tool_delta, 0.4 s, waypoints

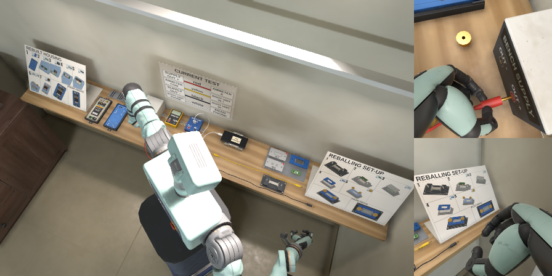R 409 1328 265, 2 72 69, 100 -5 3, 10, tips 15 23 90, 15 56 92, 5 37 62. L -317 1573 949, 68 65 35, 73 -67 -17, 2, tips 14 -27 91, 16 -47 92, 5 -38 53. Base. Camera 1592, 1 88 47, 100 -1 0

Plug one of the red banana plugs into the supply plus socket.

R500500500500500499501t500499501i500500500m500500500 L504500503500501499498t501494498i501505498m500500500 B500501500
